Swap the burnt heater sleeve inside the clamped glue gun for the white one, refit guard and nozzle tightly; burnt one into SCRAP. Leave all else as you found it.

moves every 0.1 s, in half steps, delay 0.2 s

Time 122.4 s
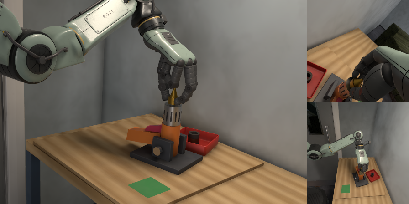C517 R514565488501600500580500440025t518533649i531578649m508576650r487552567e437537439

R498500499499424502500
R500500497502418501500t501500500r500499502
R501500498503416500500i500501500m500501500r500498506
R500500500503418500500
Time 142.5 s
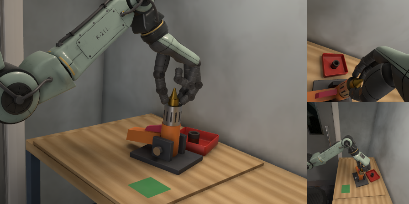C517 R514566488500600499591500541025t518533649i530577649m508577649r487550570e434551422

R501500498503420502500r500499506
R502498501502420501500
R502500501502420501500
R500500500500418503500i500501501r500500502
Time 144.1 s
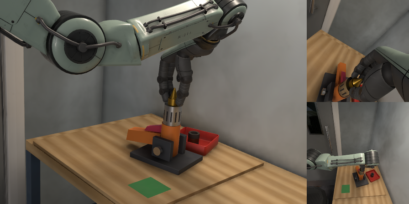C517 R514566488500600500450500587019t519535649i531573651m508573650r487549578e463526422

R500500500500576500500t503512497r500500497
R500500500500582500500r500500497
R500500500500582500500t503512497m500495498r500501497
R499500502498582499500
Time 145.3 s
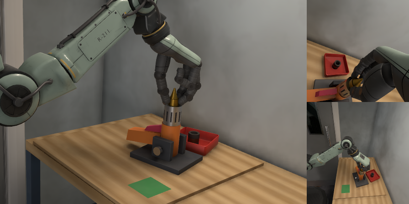C517 R514566487500600501595500531018t518536648i532573650m508572649r487551568e434552420

R500500503497582500500t505513497i498492498m500496499r500501499
R499500504497582500500
R499498504497578500500t504510498i498494498m500497499
R500500503497554500500t501504499i500498499m500499499
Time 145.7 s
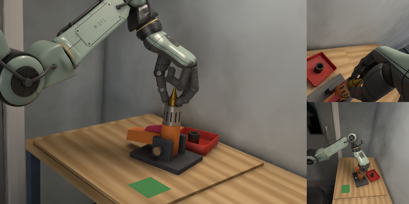C517 R514566487500600501595500470018t518536648i531573650m508572649r486551568e434546430

R500500503499524502500t499500500i501500500m500500499r500499501
R500498503499508502500t500499500i500501500m500501500
Ri500501500
Rt501499500i500502500m500501500
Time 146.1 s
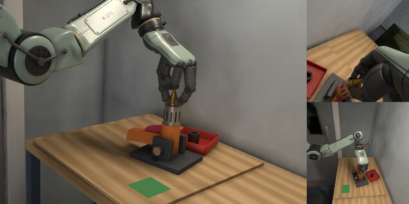C517 R514566488500600500580500440020t517534649i532573651m508573650r487551568e437537439

Rt501497500i500503500m500502500
Ri500503500m500503500
Rm500503499
R500502500500496500500t500501500
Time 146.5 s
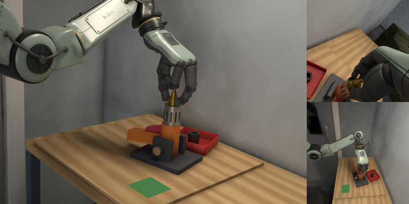C517 R514566488500600500580500440024t518532649i532576650m508575650r487551568e437537439

R500502500500468500500m500500499
R498500499502436501500i499502500m500501501r500498505
R500500497502422501500r500498506
R500500497500418500500t501501500r500499506
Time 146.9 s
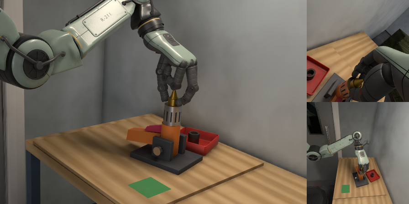C517 R514566488500600500589500454026t518532649i532577650m508578649r487551568e436539437

R500500497500416500500r500500505
R500500500502416501500
R500500500502418501500r500499503
R500500500503420500500r500499503
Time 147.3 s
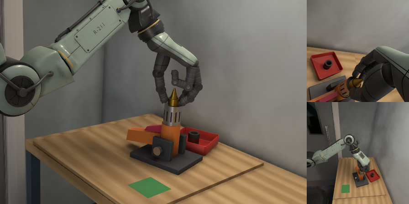C517 R514566488500600499597500523027t519533649i531579650m508578650r487549576e434551423

R500500500502420501500
R501500498502420501500r500500501
R503500500502420501500
R502500501502418501500
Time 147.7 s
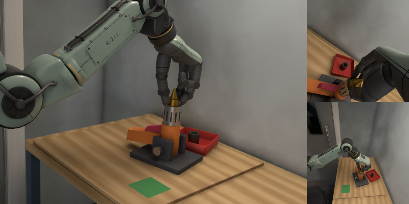C517 R514566488501600499566500575027t519533649i531579650m508578650r487548579e439551416

R500500500502418504500
R500500500500420503500i500498500r500500501
R501498498500420503500i500494500m500496500
R501498498500420503500i500493500m500495500
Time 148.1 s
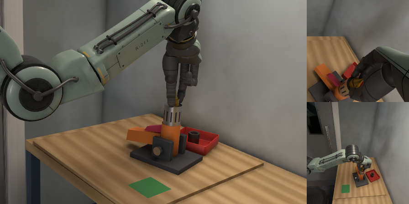C517 R514566488501600499510500599027t519533649i531579650m508578650r487548579e449544416

R500498500500430503500i500493500m500495500
R500498500500460503500i500499499m500495500
Rt500502500i500496499m500499500
R500498497500498500500t501514497i499491497m500495497r500500498
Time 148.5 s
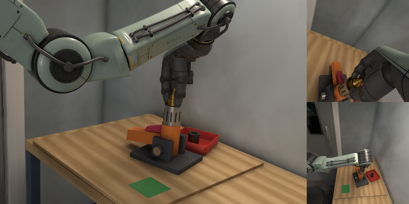C517 R514566488500600500464500593022t519533649i531574651m508574650r487548580e458534419

Rt502524493i498486496m500491495r500500496
Rm500490495
Rt502520494r500500496
R500498500500506500500r500500497
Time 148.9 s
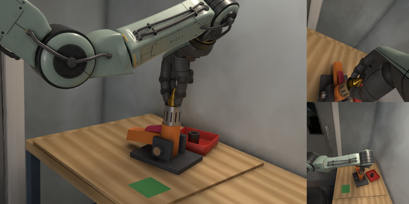C517 R514566488500600500462500593017t519536648i532572650m508573649r487548577e460532419

R500500500500530500500r500500497
R500500500500552500500t503519494r500501497
R500498500500560500500t504521493r500501497
R500500500500562500500t505524492i497487495m499489495r500501497
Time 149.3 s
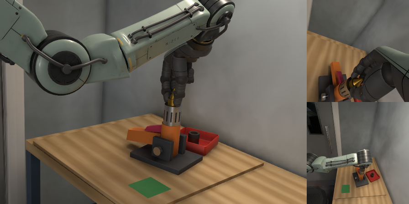C517 R514566488500600500477500597017t518536648i532572650m508572649r487548573e458535418

R500500500498562499500t505527490i496485494m499488494r500501497
R498500499498560499500t505528490i496484494m499487494r500501497
R499498502500560497500r500501498
R499498502500562500500r500501498
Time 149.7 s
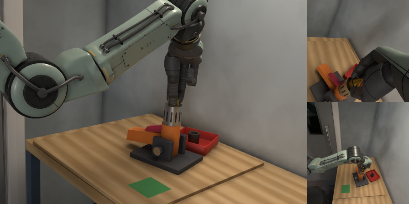C517 R514566488499600500524500597016t518537648i531572650m507572649r487550570e448545415

R500498500500562500500
R499498502498560499500
R499500502498560499500
R499498502498562499500
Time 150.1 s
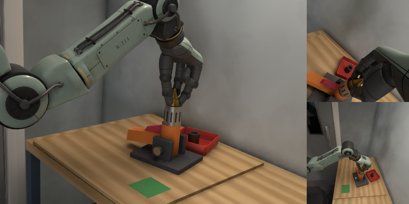C517 R514566488500600500565500576016t518537648i531572650m507572649r487551567e440551416

R500498500498562499500
R500498500500560500500t507528490r500501500
R500498500500560500500
R499498502497562500500t508524492i497486495m500490496
